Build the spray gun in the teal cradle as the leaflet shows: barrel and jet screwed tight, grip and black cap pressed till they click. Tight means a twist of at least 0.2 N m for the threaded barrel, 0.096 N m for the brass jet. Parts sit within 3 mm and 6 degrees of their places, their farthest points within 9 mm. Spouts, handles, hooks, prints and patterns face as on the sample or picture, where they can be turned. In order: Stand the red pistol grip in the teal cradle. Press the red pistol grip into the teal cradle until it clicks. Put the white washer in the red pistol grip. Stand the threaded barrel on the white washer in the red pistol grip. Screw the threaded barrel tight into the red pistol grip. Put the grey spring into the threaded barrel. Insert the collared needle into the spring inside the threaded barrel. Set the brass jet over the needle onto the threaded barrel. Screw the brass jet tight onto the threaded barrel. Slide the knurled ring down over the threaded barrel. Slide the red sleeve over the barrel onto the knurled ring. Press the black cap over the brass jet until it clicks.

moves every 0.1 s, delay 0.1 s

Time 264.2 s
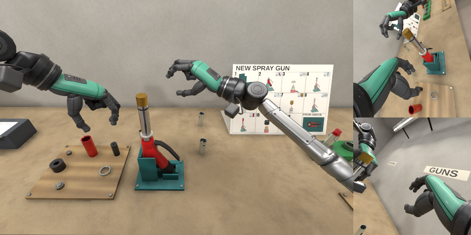C537 R501547364425550543457413525045t515517624i523577625m506577625r490540566l478539559e594568273 L452561330500600500423501436048t515485624i524422626m506422625r490460566l478461560e379524250 E500522

L490530500500465500500
L490530501501465500500
L490530500501465500500e500502500
L490529500501465500500
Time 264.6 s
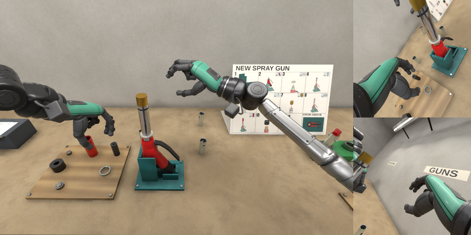C537 R501547364425550543457413525045t515517624i523577625m506577625r490540566l478539559e594568273 L448576330501600501469501405048t515485624i524422626m506422625r490460566l478461560e377527247 E500522

L491528500501465500500
L491530500500465500500
L492533500500468501500
L493535501501472501500
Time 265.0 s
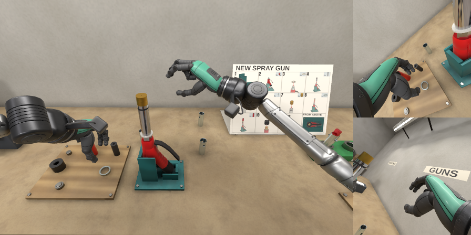C537 R501546364425550543457413525045t515517624i523577625m506577625r490540566l478539559e594568273 L444587330500600501511501401048t515485624i524422626m506422625r490460566l478461560e380528253 E500522

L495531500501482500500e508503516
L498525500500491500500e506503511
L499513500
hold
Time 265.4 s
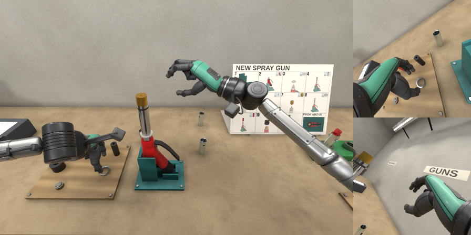C537 R502547364425550543457413525045t515517624i523577625m506577625r490540566l478539559e594568273 L443599330500600501533501406048t515485624i524422626m506422625r490460566l478461560e382530258 E500522

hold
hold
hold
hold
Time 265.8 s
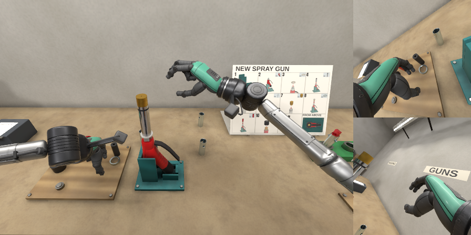C537 R501547364425550543457413525045t515517624i523577625m506577625r490540566l478539559e594568273 L443599330500600501533501406048t515485624i524422626m506422625r490460566l478461560e382530258 E500522

hold
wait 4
L496498498500491500500
L492495497500481500500
L489493497500472499500
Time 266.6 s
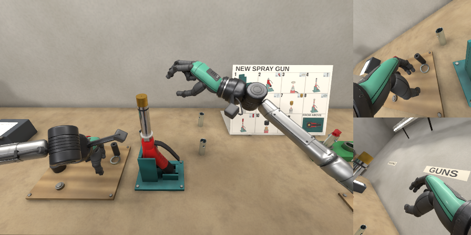C537 R501547364425550543457413525045t515517624i523577625m506577625r490540566l478539559e594568273 L440598330500600501549501413048t515485624i524422626m506422625r490460566l478461560e383530260 E500522

L487492496500468499500e509496514
L486492496500465500500e510495516
L486491496499465500500e511496516
L487491496499465500500e511498515
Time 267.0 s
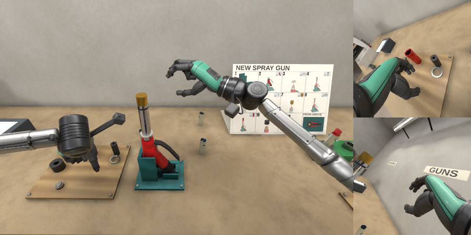C537 R501546364425550543457413525045t515517624i523577625m506577625r490540566l478539559e594568273 L435595328500600501581500442048t515485624i524422626m506422625r490460566l478461560e387528265 E500522

L487491497499465500500e512498515
L493492502500465500500e516499519
L503493508500466500500e524499526
L517494518499467501500e538491536
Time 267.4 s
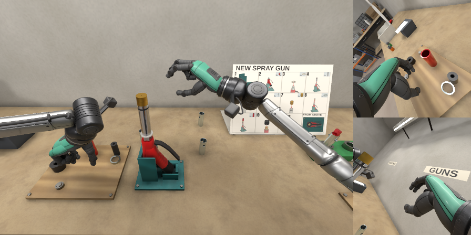C537 R502547364425550543456413525045t515517624i523577625m506577625r490540566l478539559e594568273 L432592329501600501599500488048t515485624i524422626m506422625r490460566l478461560e393528273 E500522

L529497526499468501500e550486541
L534503529500472501500e555489538
L532512525500477501500e553495530
L522517515501486501500e539497519
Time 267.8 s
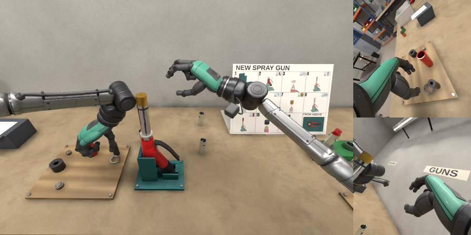C537 R501547364425550543457413525045t515517624i523577625m506577625r490540566l478539559e594568273 L445593339499600499596502529048t515485624i524422626m506422625r490460566l478461560e414524287 E500522

L512519506e520502509
L504512501
L500504500500500499500
hold
